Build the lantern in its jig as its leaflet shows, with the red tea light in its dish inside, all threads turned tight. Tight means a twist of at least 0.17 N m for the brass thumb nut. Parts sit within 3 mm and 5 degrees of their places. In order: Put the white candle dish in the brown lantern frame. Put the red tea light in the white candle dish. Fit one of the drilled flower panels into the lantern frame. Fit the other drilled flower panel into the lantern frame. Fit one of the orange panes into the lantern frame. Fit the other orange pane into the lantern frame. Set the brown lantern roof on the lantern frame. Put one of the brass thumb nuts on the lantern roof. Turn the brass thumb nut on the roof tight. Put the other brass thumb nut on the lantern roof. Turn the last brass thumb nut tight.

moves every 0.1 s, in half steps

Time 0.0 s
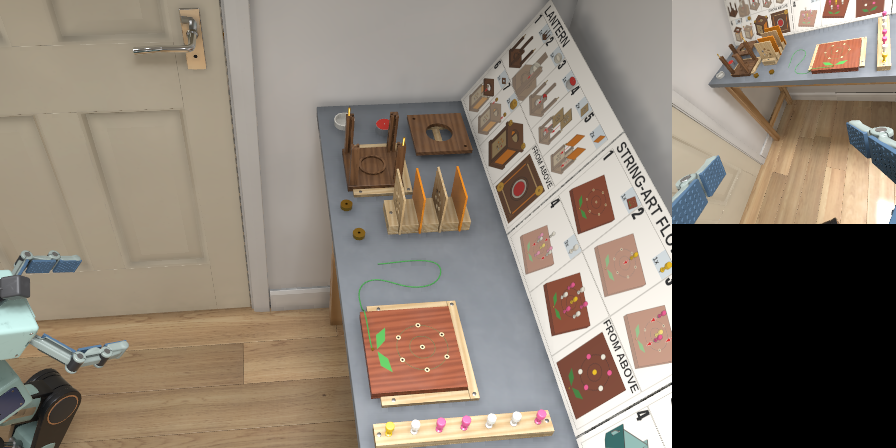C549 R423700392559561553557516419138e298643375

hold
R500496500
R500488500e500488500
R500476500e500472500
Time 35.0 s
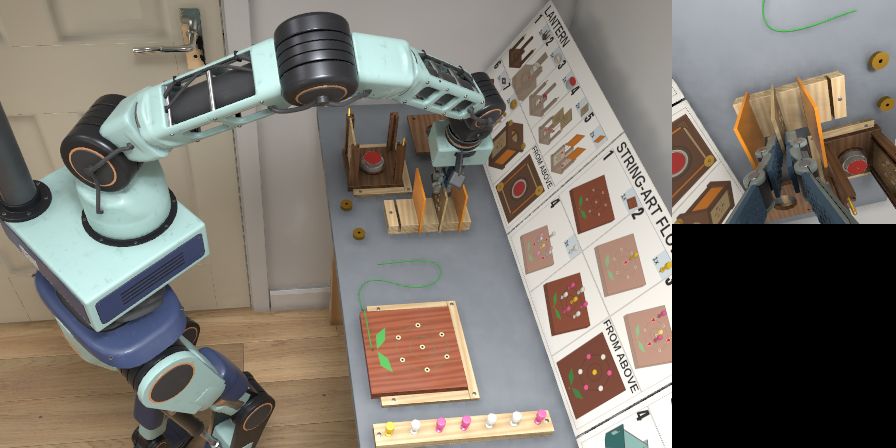C549 R556735489497595532401500490003e496623426

hold
hold
hold
R500498500
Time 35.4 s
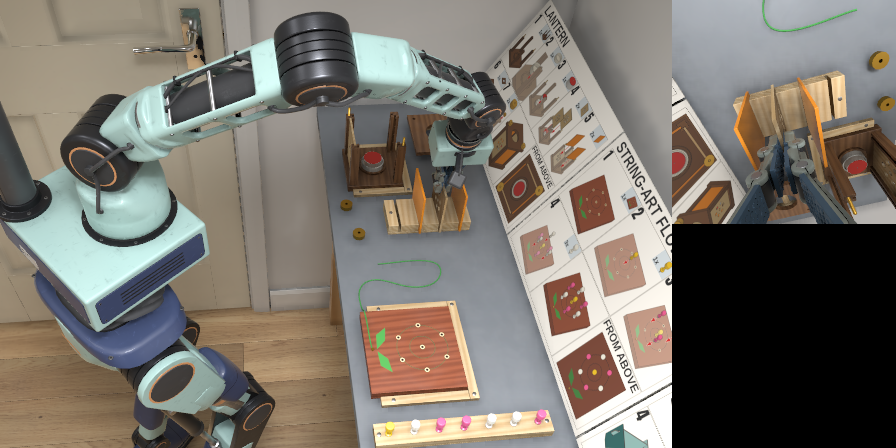C549 R556735489497595532401500490002e496623426

R500486500
R500470500
R497442506498500501500
R489420517
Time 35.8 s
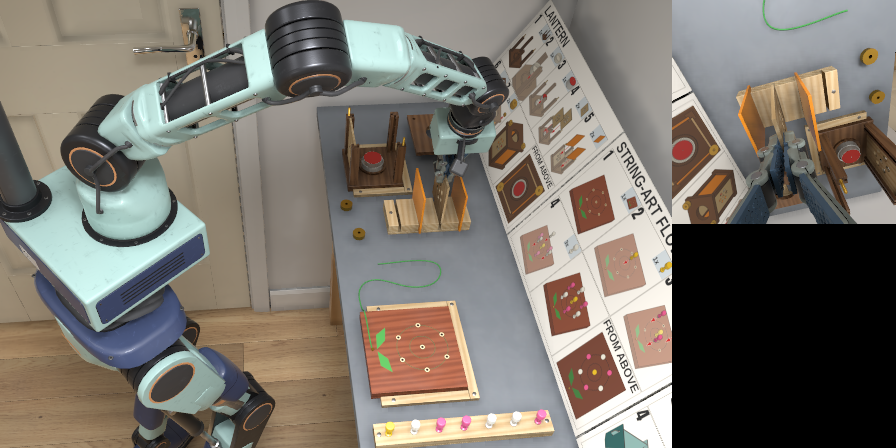C549 R556726490497595531401500490002e494619426

R476406540
R465406558
R457414576e466458530
R450428584
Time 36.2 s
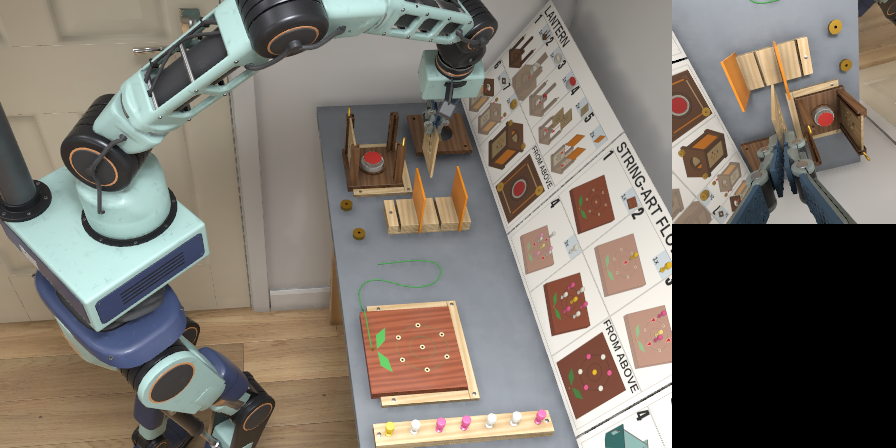C549 R548707504497595531401500490002e486609431

R447436591
R449448590
R456486574
R467528557
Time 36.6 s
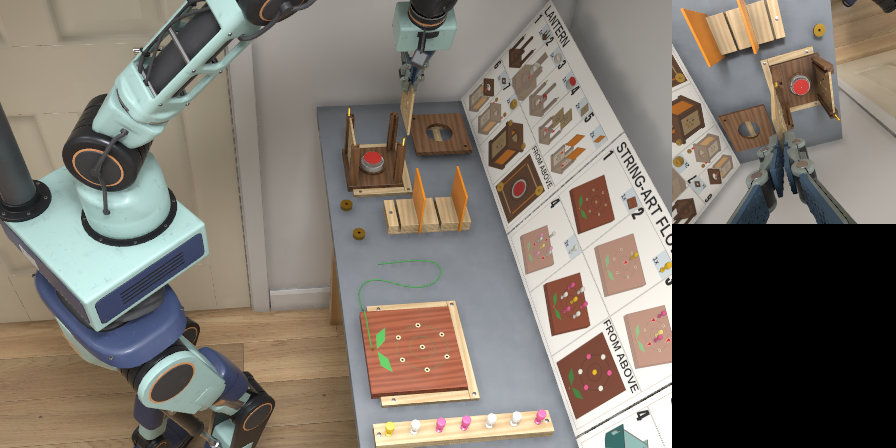C549 R538699520496595530401500490002e481604441

R484544529
R496534509
R500516500
hold
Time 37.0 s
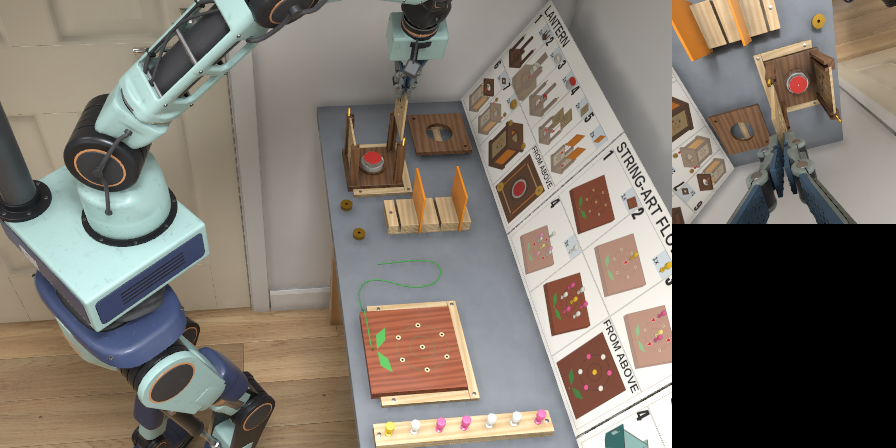C549 R536707523496595531401499490002e484606443

hold
hold
R500504500
R500508500
R500510500
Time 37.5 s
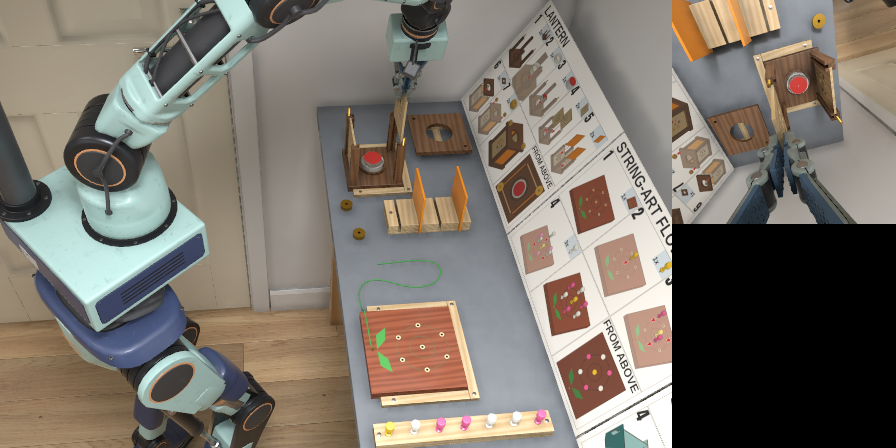C549 R536707524496595530401499490002e484606443

hold
R500502500
R502502499
hold
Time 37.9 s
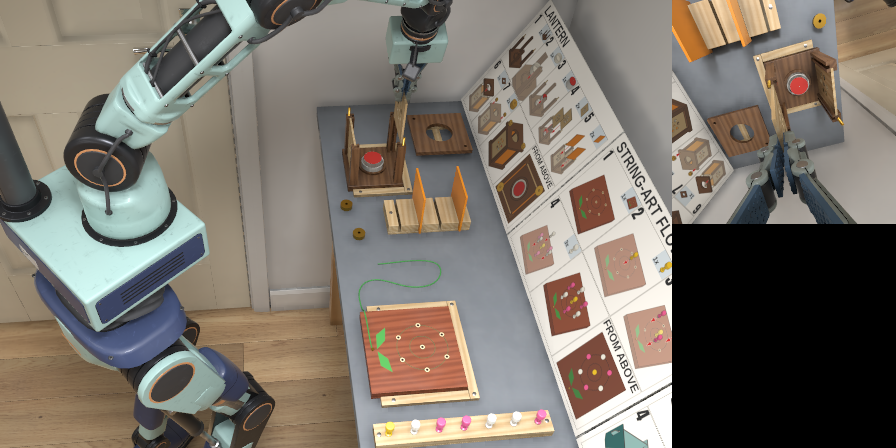C549 R536709523496595530401499490002e484607443

R500500500
R498502501
R498504501
R500506500
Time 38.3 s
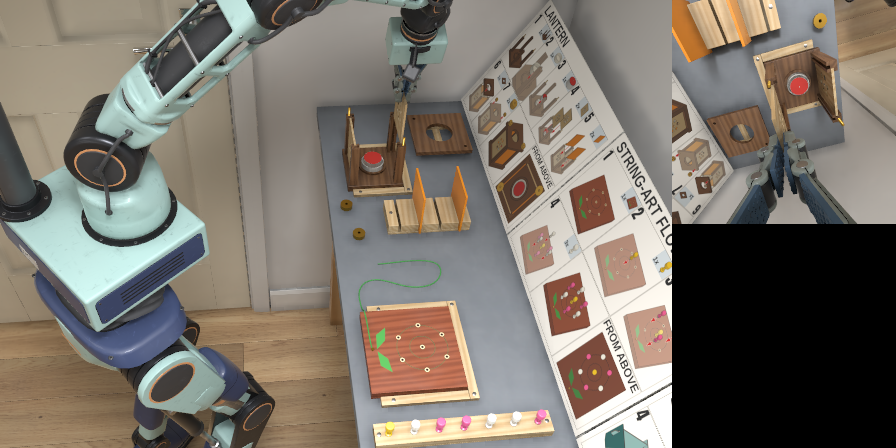C549 R536709524496595531401499490002e485607443

hold
hold
hold
R500510500
R500522500
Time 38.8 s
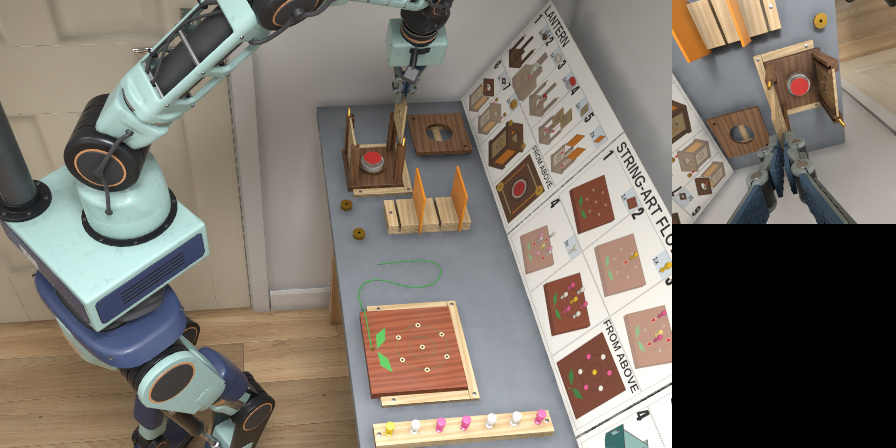C549 R536710524496595530401499490002e485607443

R500542500
R500560500
R500570500
R500570500
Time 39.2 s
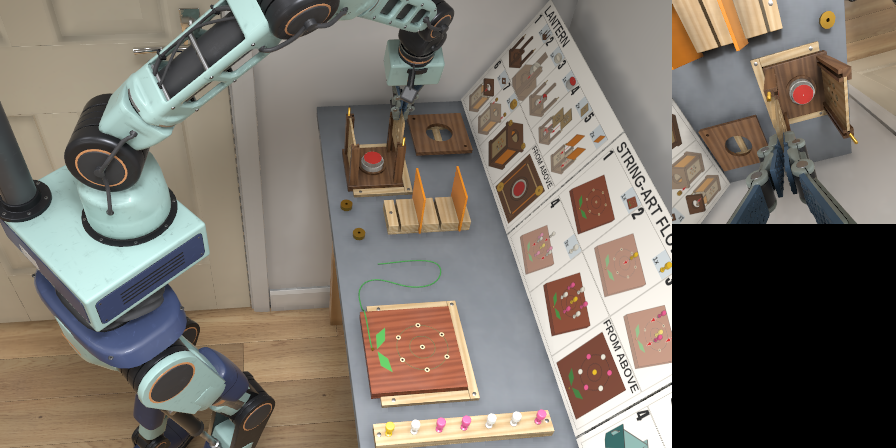C549 R536722524496595531401499490002e489612444

R500558500
R500544500
R499528498
R500518500
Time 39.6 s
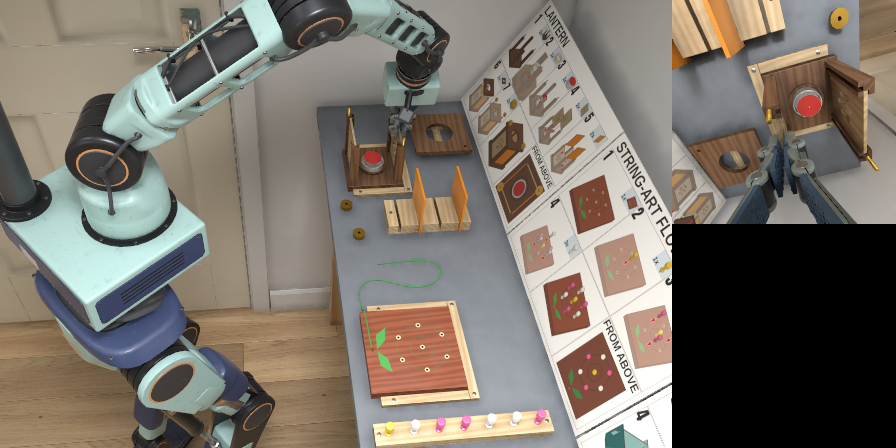C549 R536732524496595531401499490002e493616446

R500508500
hold
hold
R500502500500500500512
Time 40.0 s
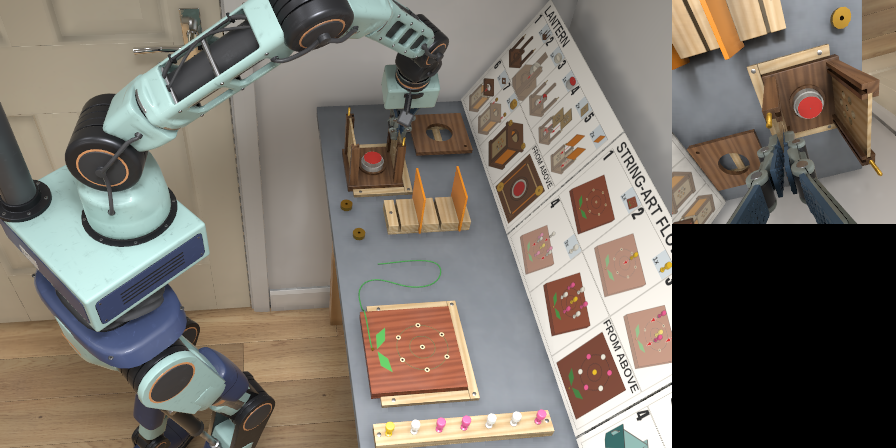C549 R536733524496595531401499490002e493617446

hold
R500500500
hold
R500492500
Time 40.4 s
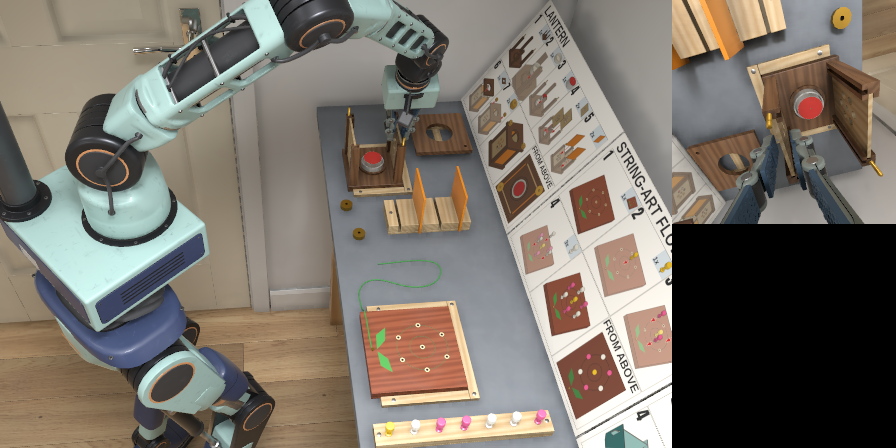C549 R536733524496595531401499490018e493617446

R500482500
R503462496
R509440491e482478480
R525430470
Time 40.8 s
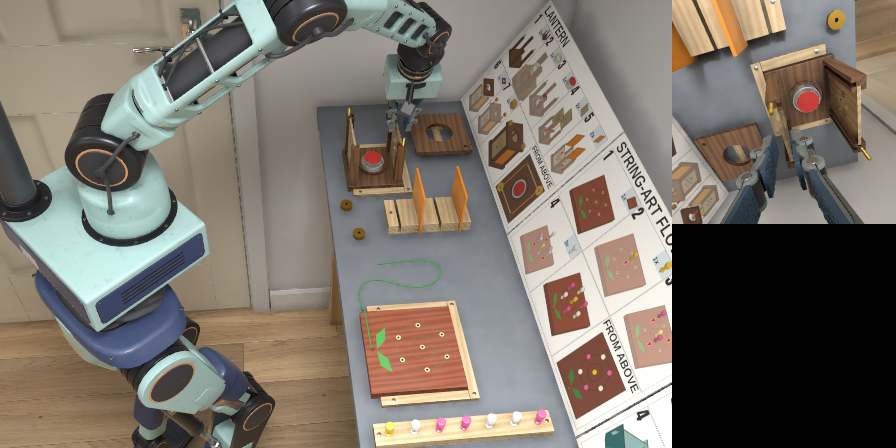C549 R537725523496595531401499490018e491613444

R547434440
R566450416
R575476404
R581492401
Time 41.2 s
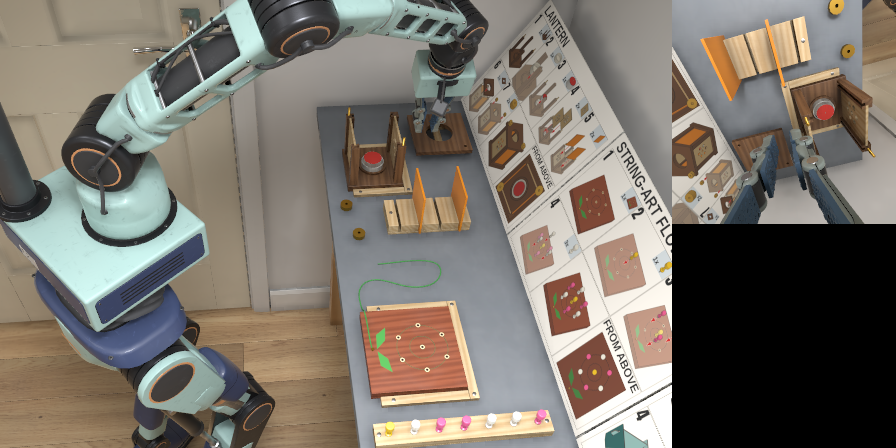C549 R550714506497595531401500490018e490612434

R579498402
R569508414
R552530440
R533542468499502498500
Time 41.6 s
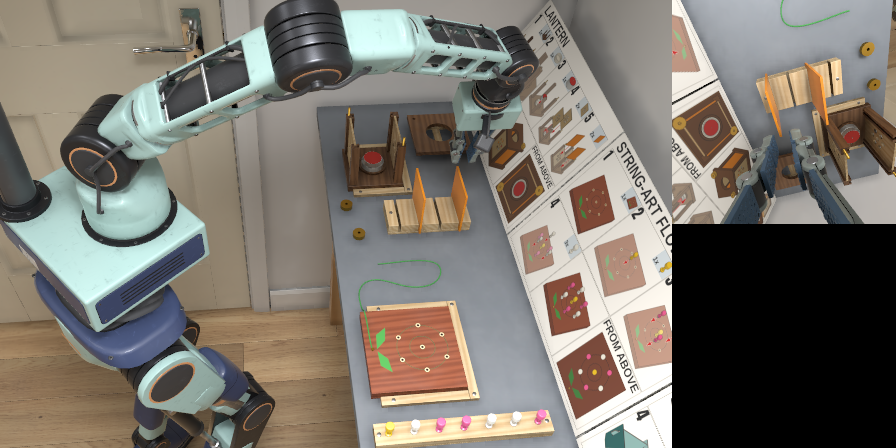C549 R564717489496595532401499490018e495620427

R515538490
R503524501
hold
hold
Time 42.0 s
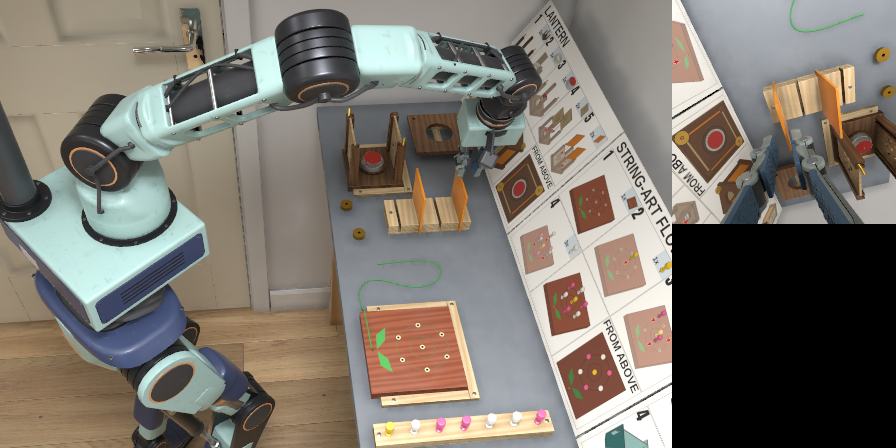C549 R566722487497595531400500490018e497623427

hold
hold
R499512503
R499528507
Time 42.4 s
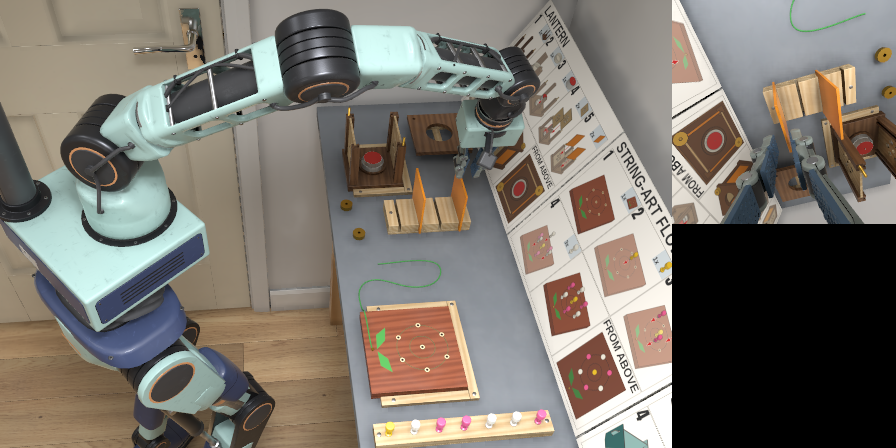C549 R566724488497595531400500491018e497623427

R500546512
R500558512e521532500
R500550509
R499534507
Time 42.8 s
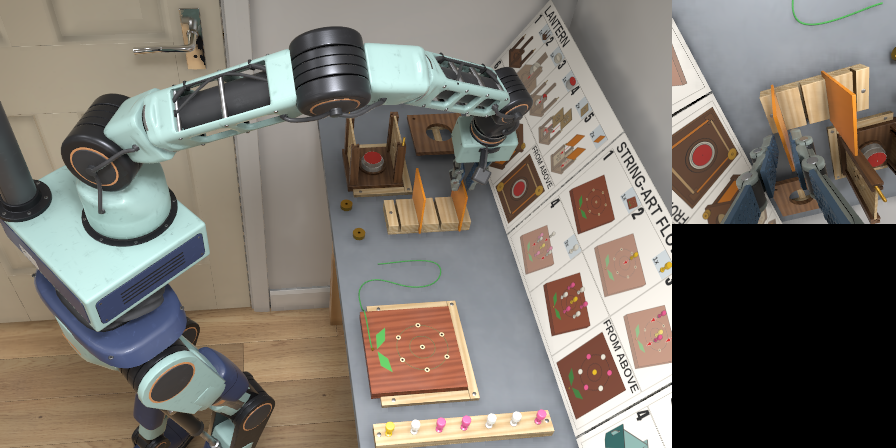C549 R566734490497595531400499491018e500629428

R500514504
hold
hold
hold
R500500500500500500482
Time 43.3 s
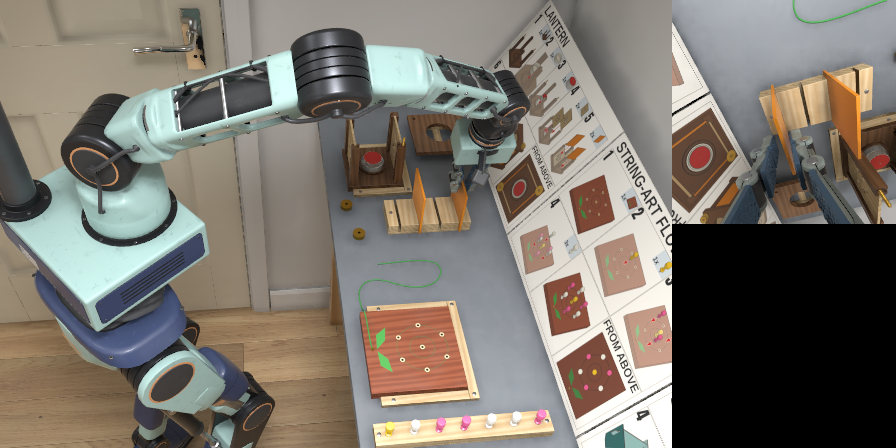C549 R566735490497595531400500491018e501630428

hold
hold
hold
hold
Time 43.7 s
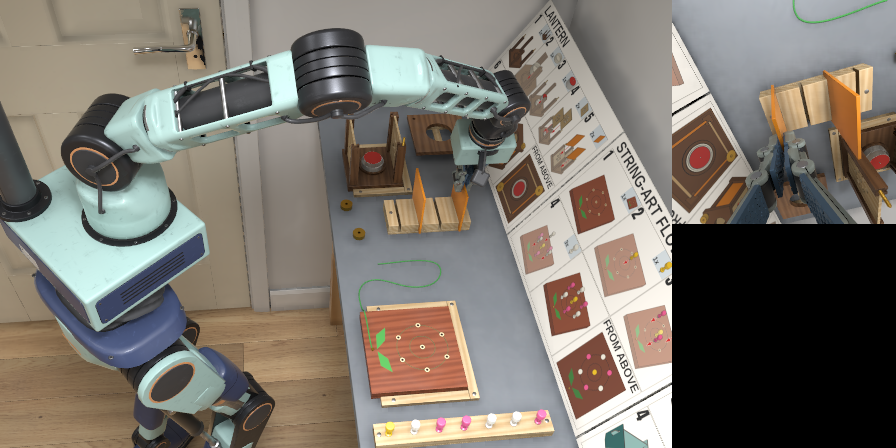C549 R566736490497595531400500491003e501630428

hold
R500496500
R500486500
R500472500
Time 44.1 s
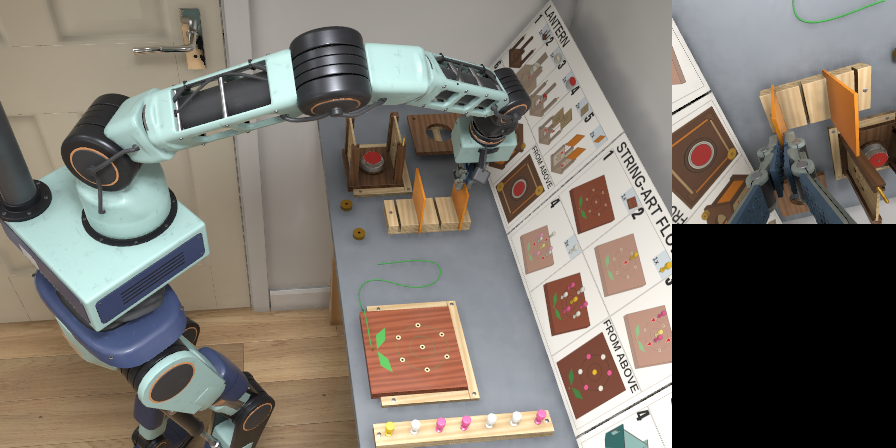C549 R566734490497595531400500491002e501629428

R500450500
R498430501500504500500
R486410508500516500500
R470402516500532500500
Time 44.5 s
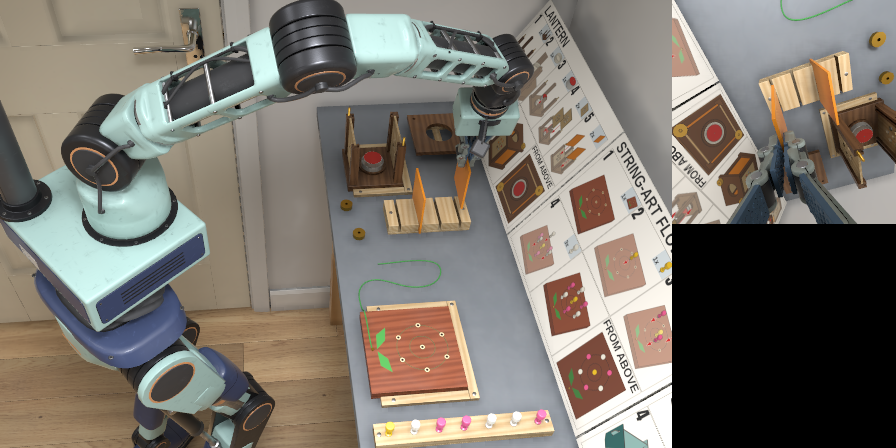C549 R564717491500595531400501499002e495620428

R452420524501548502500
R443442529501562502500
R439460534499568503500
R439468534499566503500
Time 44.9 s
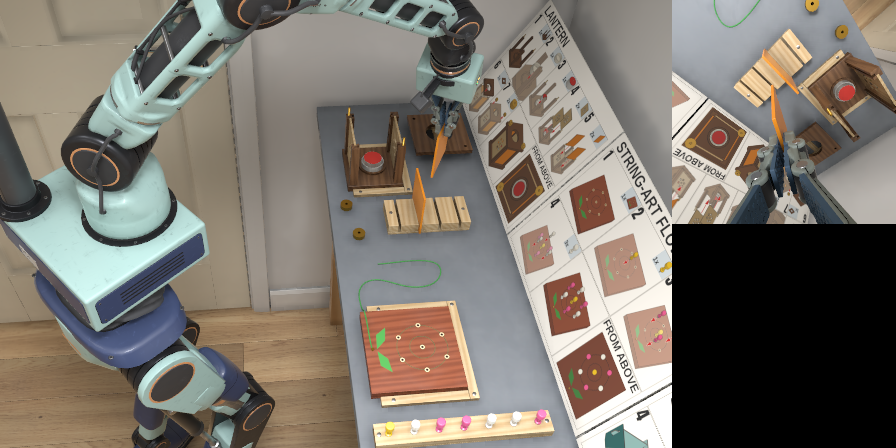C549 R552706498513595528410499544002e478602435

R440472533501566502500
R439472531501568502500
R439470531498566501500
R439472531498566501500
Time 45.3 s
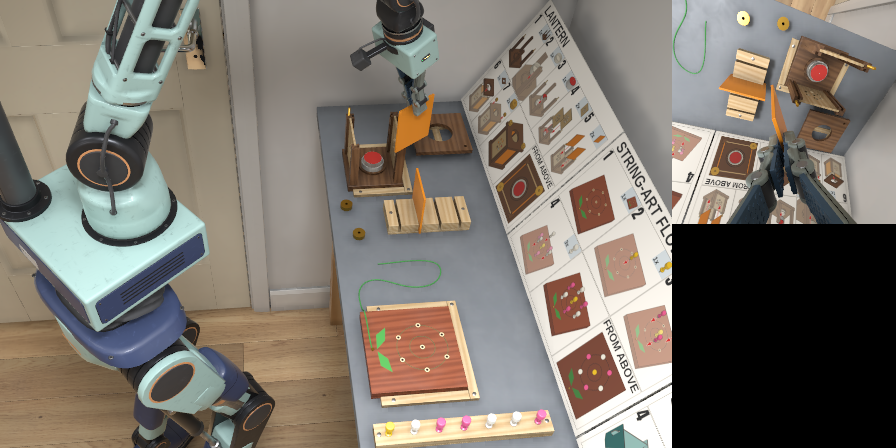C549 R540701504523595520438499578002e461591447

R438480529500566500500
R440492528501566502500
R450520525501556502500
R465546519499542503500
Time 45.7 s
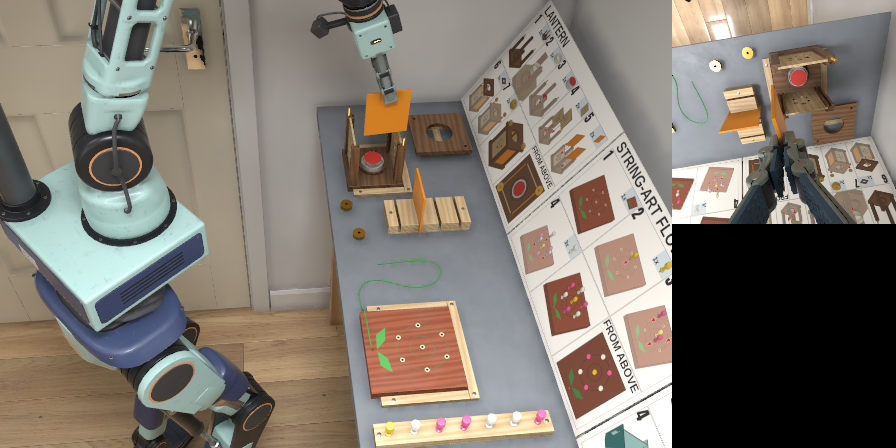C549 R527701510529596506482499598002e451588455

R482550510501524502500
R493536504
R497516499
R500506500500500500500
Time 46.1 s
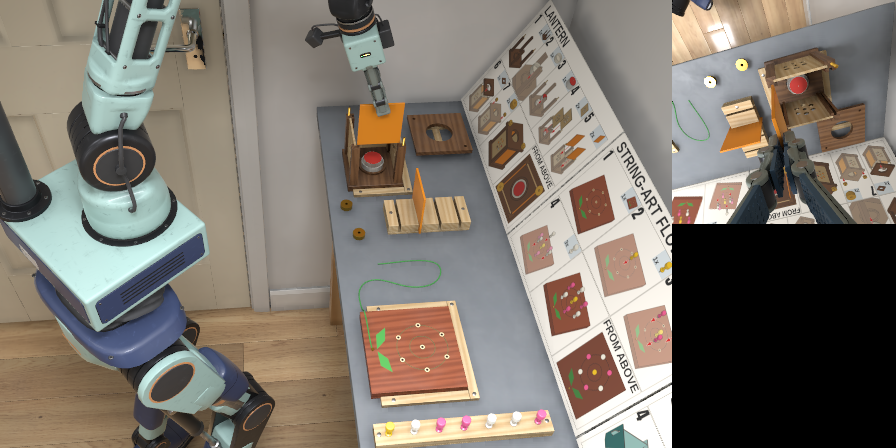C549 R525708511529596504490499599002e454589459

hold
hold
hold
R500502500
R500508500
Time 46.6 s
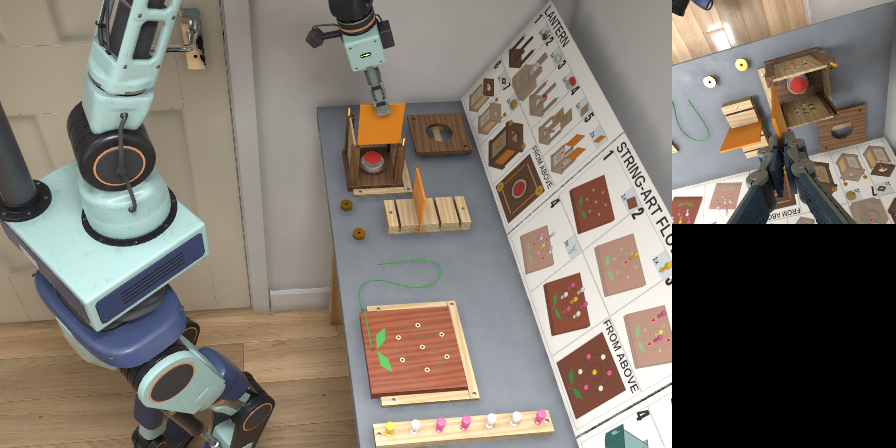C549 R525708511529596504490499599002e454589459

hold
R500504500
R500502500
hold
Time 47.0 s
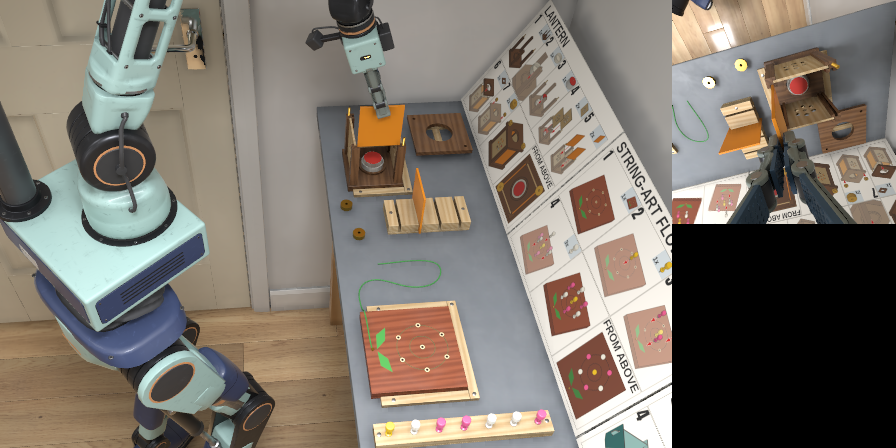C549 R525709511529596504490499599002e454590460

hold
R501502497
R501504497e507502496
R500506500e508502498
Re503502501
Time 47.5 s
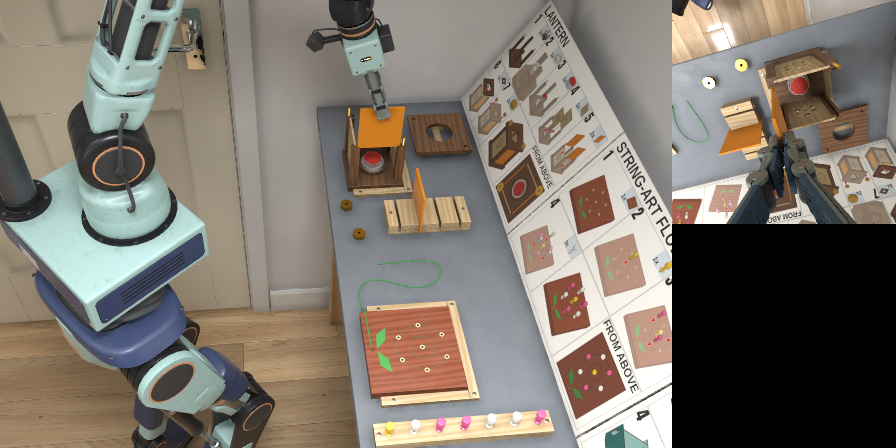C549 R525710511529596504490499599002e455590459

hold
R500500500
hold
R500502500
R500510500
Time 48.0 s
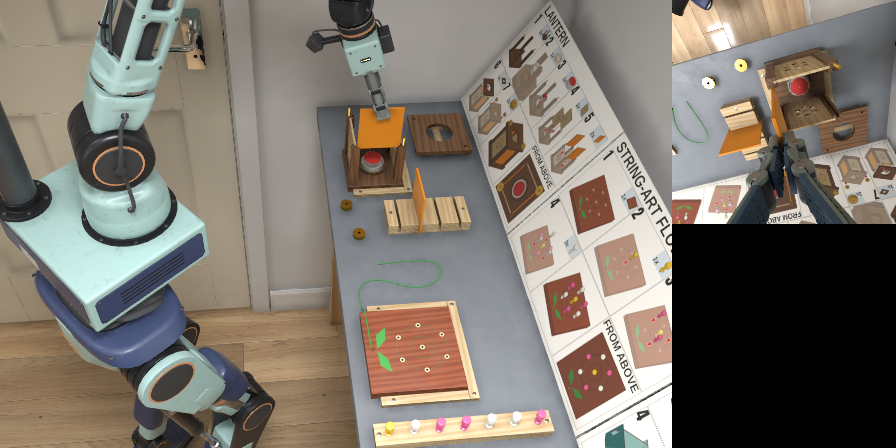C549 R525710511529596504490499599002e456590459

R500522500
R500542500
R498558501
R500568500
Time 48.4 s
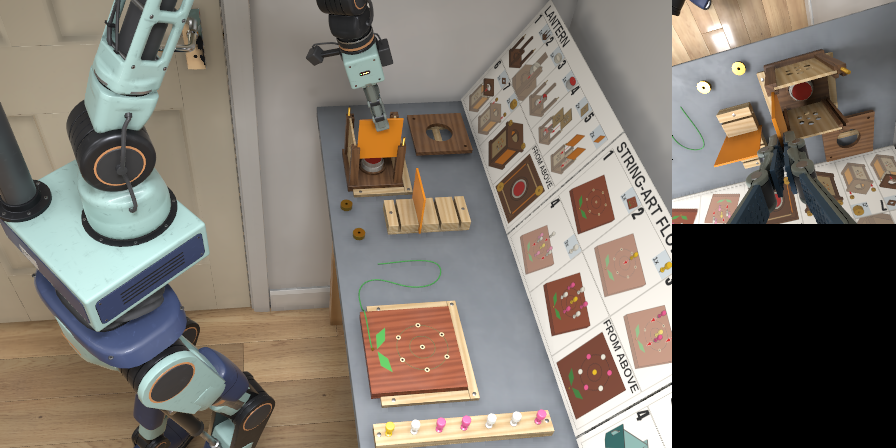C549 R525719511528596504490499599002e459592462

R500570500
R500560500
R498544501
R500526500
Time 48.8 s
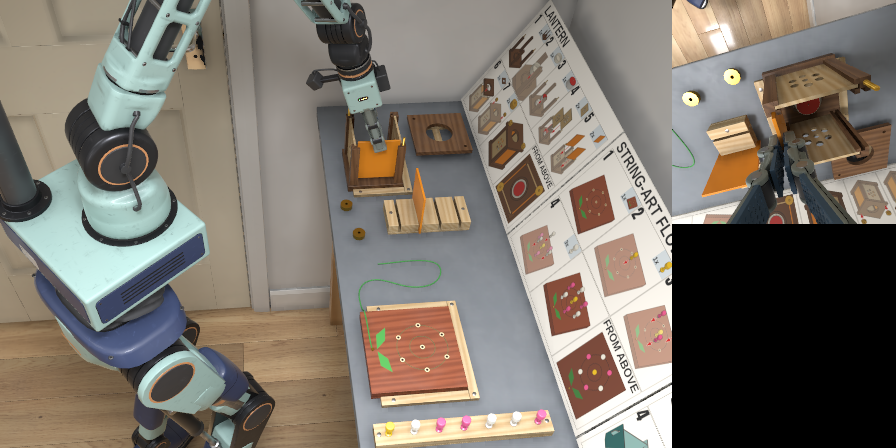C549 R525732511529596504490499599002e465597469

R499518498
hold
R500502500
hold
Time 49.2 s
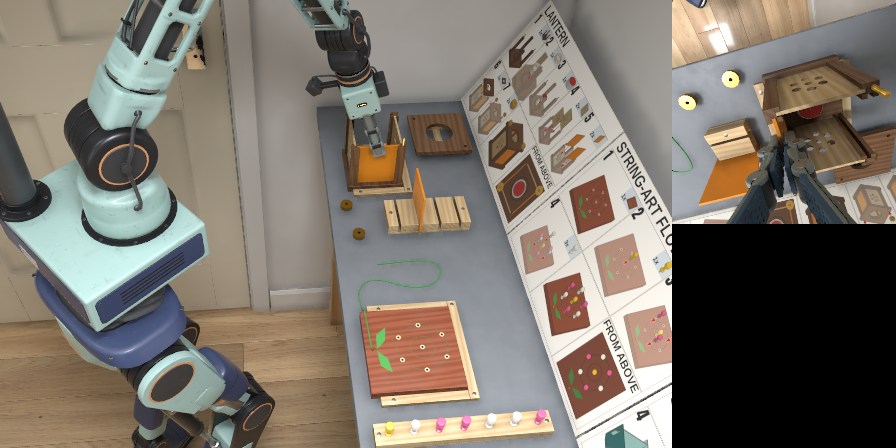C549 R525734511529596504490499599002e466598470

hold
R500500500500502500512
hold
hold
hold
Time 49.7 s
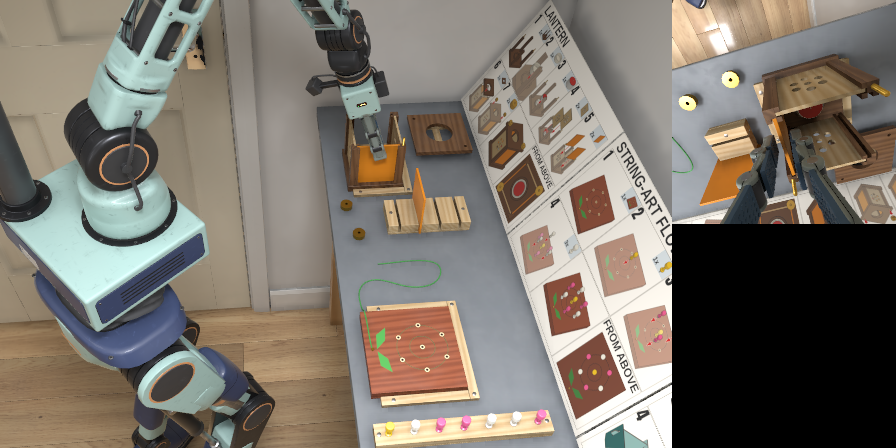C549 R525734511529596503491499600018e466598470

R500496500
R500484500
R503468496500492500500
R509450488500480500500
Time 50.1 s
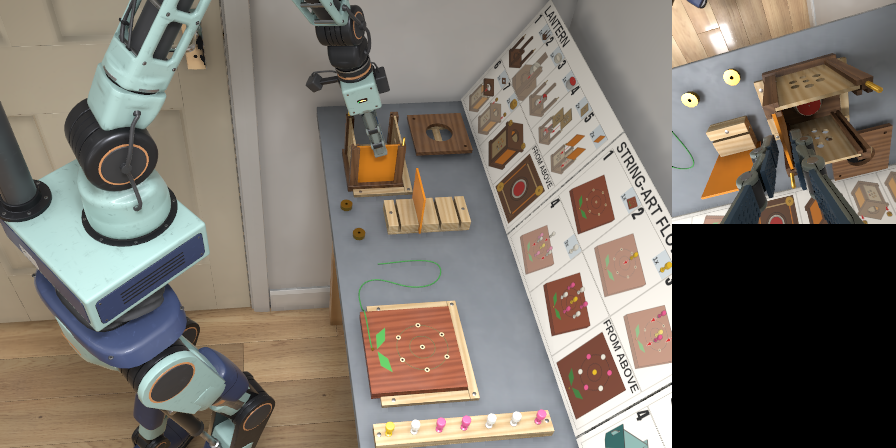C549 R525730511529596504489499599018e464597468

R517448477500464500500e500478429
R526458468500448500500e513486415
R533476461500436500500
R533488461500432500500
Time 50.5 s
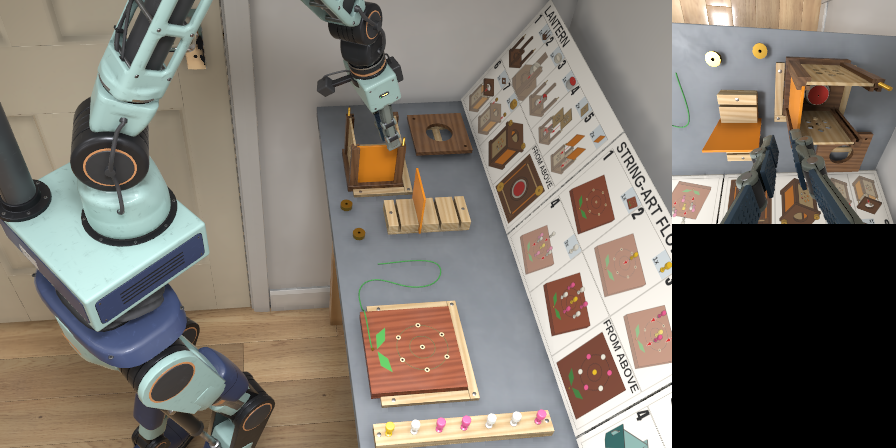C549 R530721505526595514455499589018e466594451

R533492459500430500500
R533494457500430500500
R533496457500432500500
R534494458500430500500
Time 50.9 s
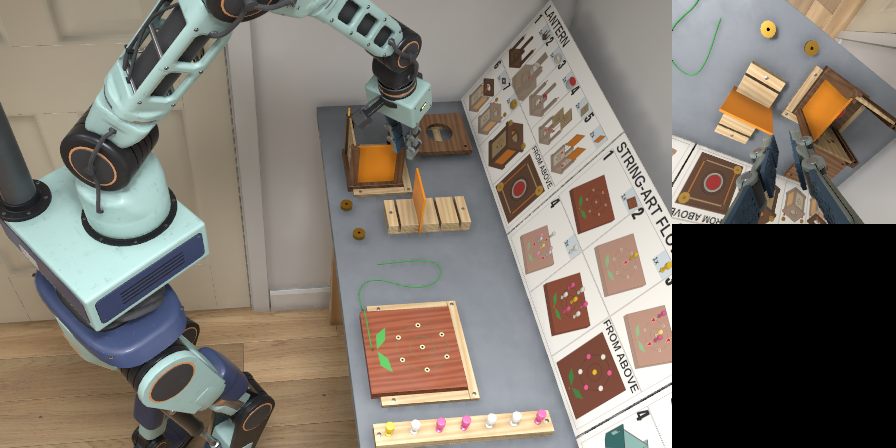C549 R536720497518595525420499560018e475599431

R531494460500432500500e545558412
R530494459500432500500
R529500461500438500500
R525508470500448500500
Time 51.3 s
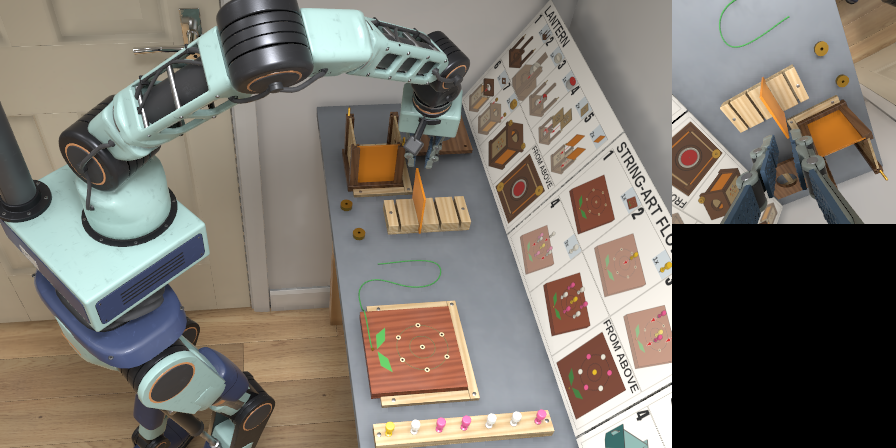C549 R544718487502595531400500508018e483612414

R516518484500462500500
R509524495500480500500
R501520502
hold
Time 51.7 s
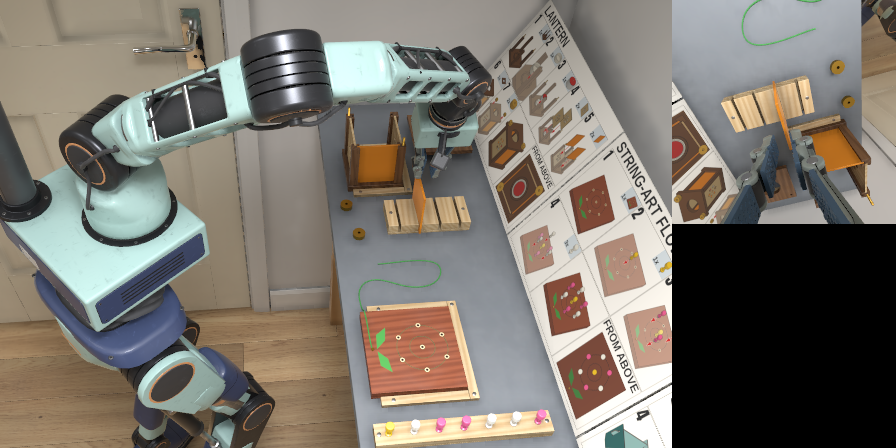C549 R546721485496595531401499490018e488619411

R500502500499500498500
hold
hold
R499512503
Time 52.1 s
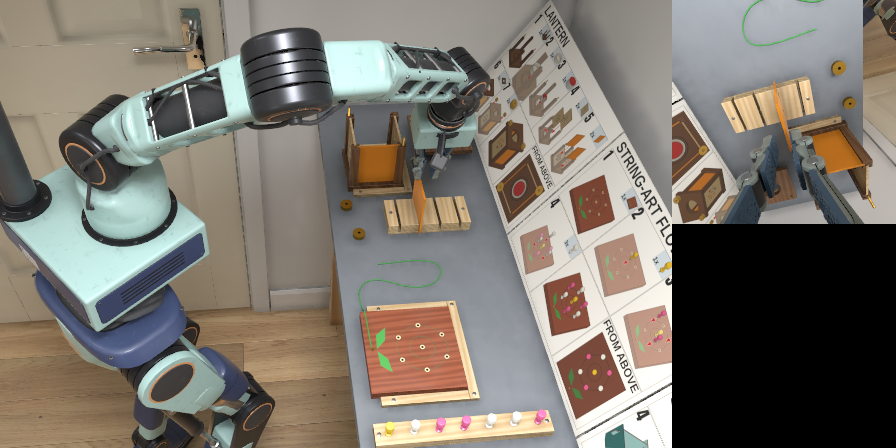C549 R546722485497595531401500490018e488618412

R498526505
R500546512
R499556514
R499548510
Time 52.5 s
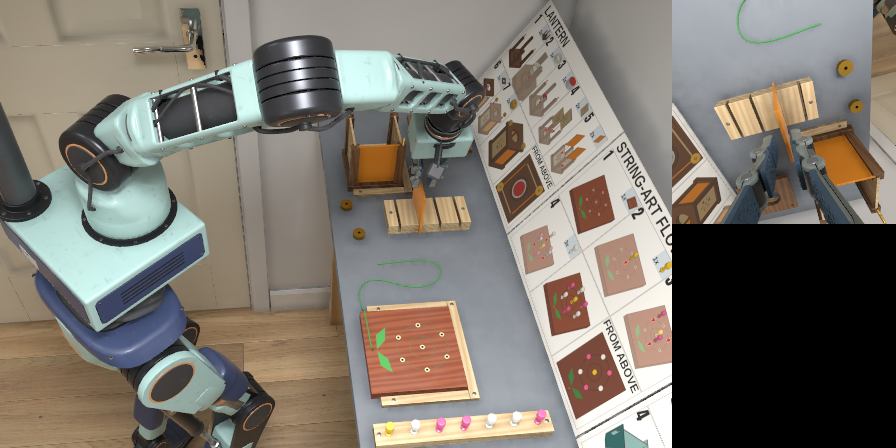C549 R546729487497595531401500490018e492622413

R498532508
R499516503
hold
R500500500
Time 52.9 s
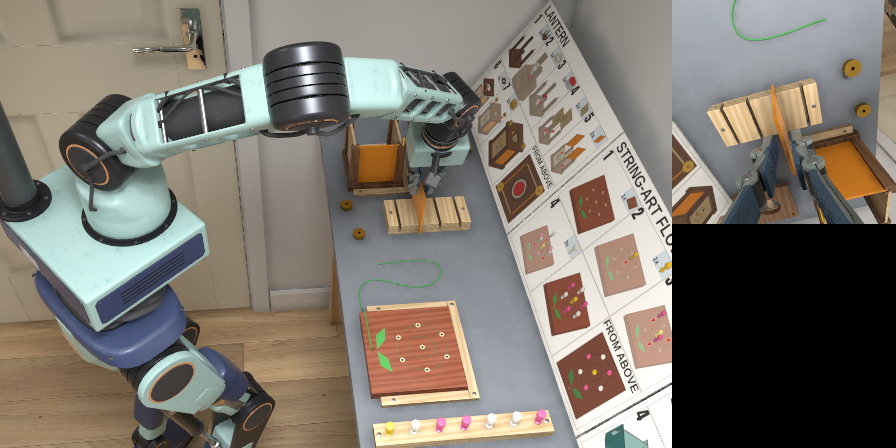C549 R546735488497595531401500490018e494624414

hold
R500500500500500500482
hold
hold
hold
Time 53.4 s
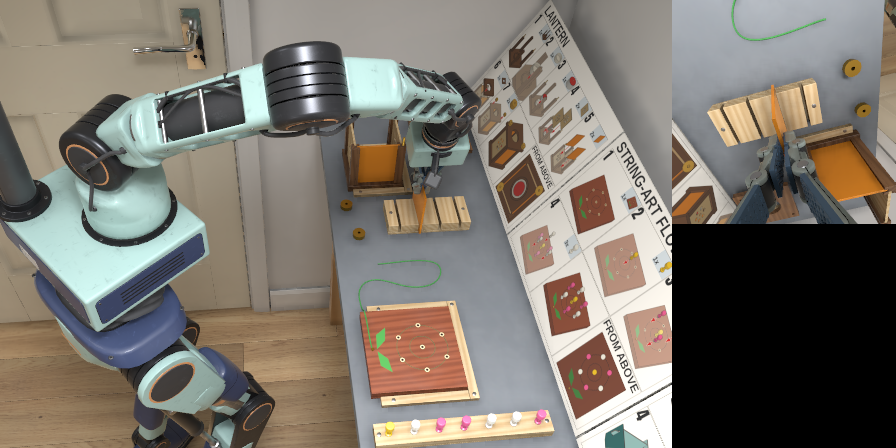C549 R546735488497595531401500490003e494624414

hold
hold
R500498500
R500488500
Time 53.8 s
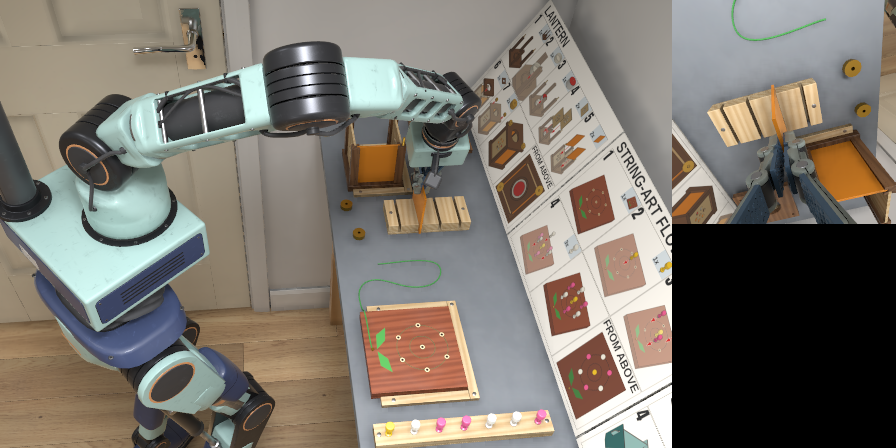C549 R546735488497595531401500490002e494624414

R500474500
R500454500e485482493
R500434500e479476491
R498412501500504500500e469462497
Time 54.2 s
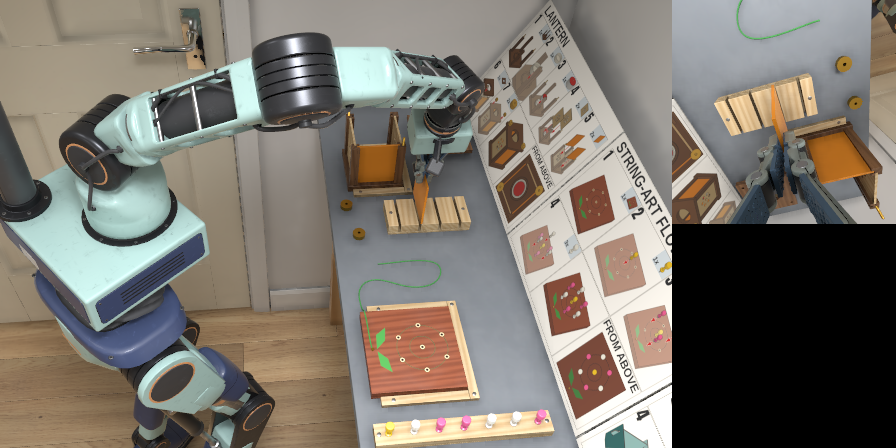C549 R546726488497595531401500490002e490620413

R496398509500510500500
R484406529501528502500
R475420550501546502500
R468446563498558501500
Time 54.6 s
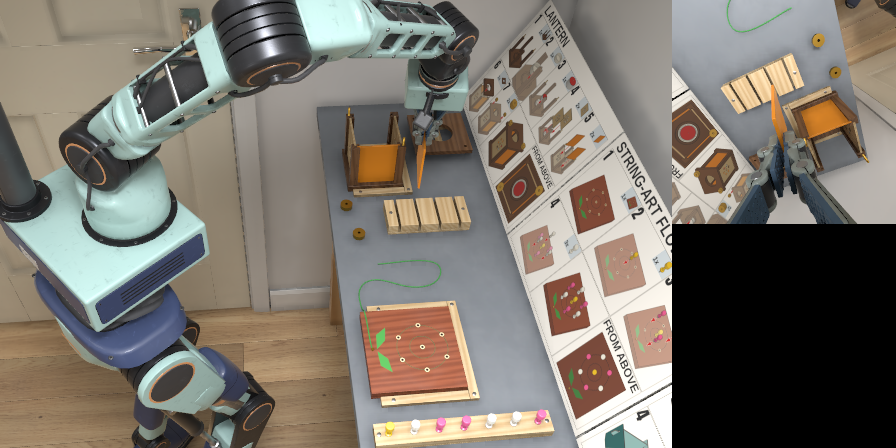C549 R543706494503595531401500510002e480607418

R468466567498562501500
R467480566500564500500
R467482564503564501500
R465480565502564499500
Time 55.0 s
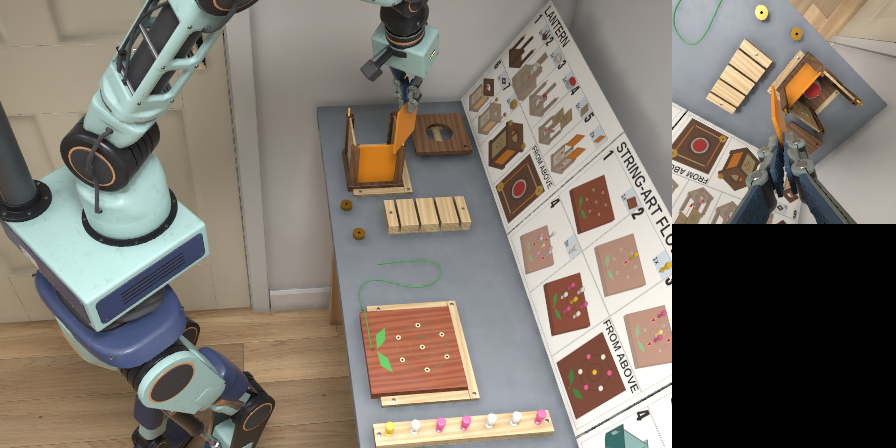C549 R536701508516595525417499555002e469595435

R467480566500564500500
R467482566500564500500
R467484566500564500500e478494564
R465490565500564500500e491502562
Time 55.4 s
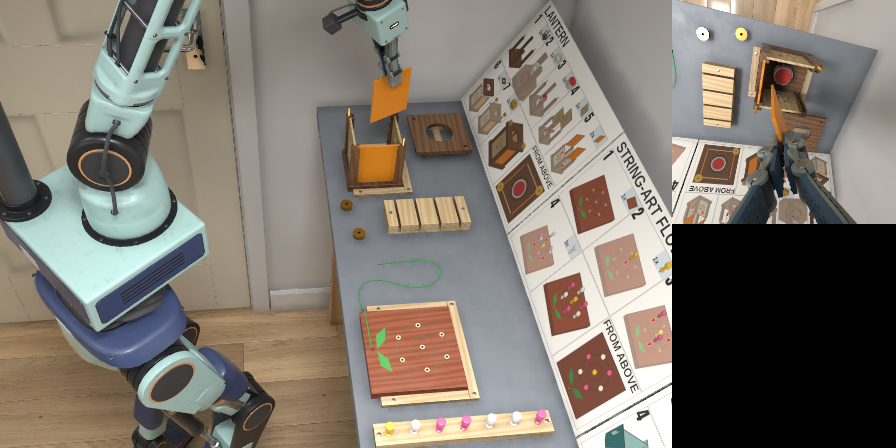C549 R529697521524596516446499584002e461591451

R468504563500562500500
R473532551502552499500
R481554536502536499500
R491550516502518499500
